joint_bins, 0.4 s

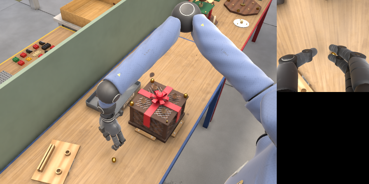R joints 111 17 -117 108 -66 13 4, 692 0 83, -2 -3 -100, -100 9 1, 31, tips 0 -28 177, 15 26 178, -15 26 178. Torso joints 634. Base. Camera 172 504 1161, 41 -56 -72, -79 -61 2

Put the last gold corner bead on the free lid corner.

121 130 140 132 120 124 227 53 128 128 128 128 128 128 128 128 128 126 128 128 128
